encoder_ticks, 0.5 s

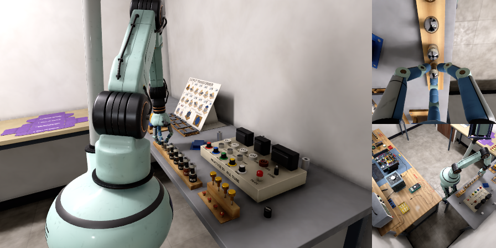R joints -61 36 113 -14 28 -74, 202 401 52, 0 0 -100, -84 55 -1, 16, tips 0 -16 146, 14 8 147, -14 8 147. Torso joints 284. Base. Camera -104 -574 493, 39 86 -33, 90 -43 -5
1358,2461,3334,1884,2365,1211,16,0,-16,146,14,8,147,-14,8,147,284,0,0,2048

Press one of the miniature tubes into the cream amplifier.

1358,2424,3341,1897,2395,1196,0,0,-1,138,-7,-4,133,7,-4,134,284,0,0,2048
